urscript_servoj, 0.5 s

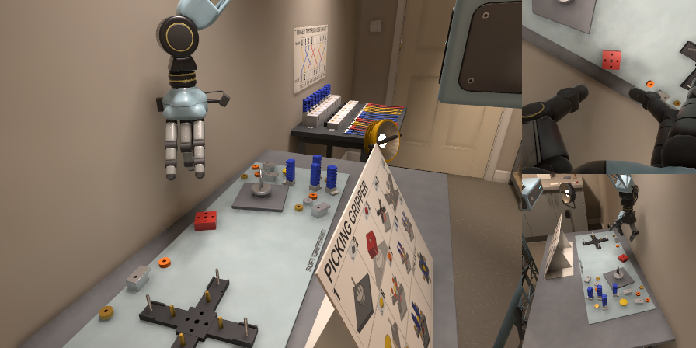R joints 42 67 49 107 -74 46 -73, 686 -55 204, 0 1 -100, -54 84 0, 64, tips 0 -45 170, 30 125 157, 0 43 172, -30 125 157. Torso joints 746. Camera 173 515 505, 44 -79 -43, -88 -47 -4
servoj([0.7284, 1.1768, 0.8519, 1.8592, -1.2937, 0.8012, -1.2706])
rq_move(148)
set_thumb([0.000, -0.045, 0.170])
set_index([0.030, 0.125, 0.157])
set_middle([0.000, 0.043, 0.172])
set_ring([-0.030, 0.125, 0.157])
set_torso([0.746])

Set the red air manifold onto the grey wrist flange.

servoj([0.7314, 1.1712, 0.8572, 1.8635, -1.2899, 0.8047, -1.2711])
rq_move(147)
set_index([0.030, 0.124, 0.157])
set_middle([0.000, 0.043, 0.173])
set_ring([-0.030, 0.124, 0.157])
set_torso([0.700])
